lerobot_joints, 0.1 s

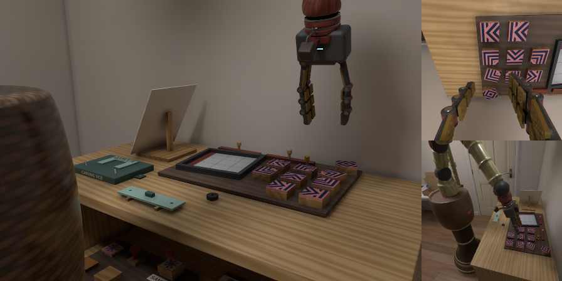R joints 16 25 34 82 24 22 -47, 705 -153 196, 34 6 -94, -17 99 0, 61. Torso joints 395. Base. Camera 14 -480 319, 70 68 -24, 69 -72 -1
{"j1.pos": 16.3, "j2.pos": 25.3, "j3.pos": 33.8, "j4.pos": 82.3, "j5.pos": 24.0, "j6.pos": 21.9, "j7.pos": -47.3, "grip.pos": 46, "t1.pos": 394.5, "forward.pos": 0.0, "left.pos": 0.0, "turn_left.pos": 0.0}

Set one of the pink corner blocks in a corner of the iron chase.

{"j1.pos": 16.4, "j2.pos": 25.3, "j3.pos": 33.8, "j4.pos": 82.4, "j5.pos": 24.2, "j6.pos": 21.7, "j7.pos": -47.6, "grip.pos": 46, "t1.pos": 376.2, "forward.pos": 0.0, "left.pos": 0.1, "turn_left.pos": 0.0}
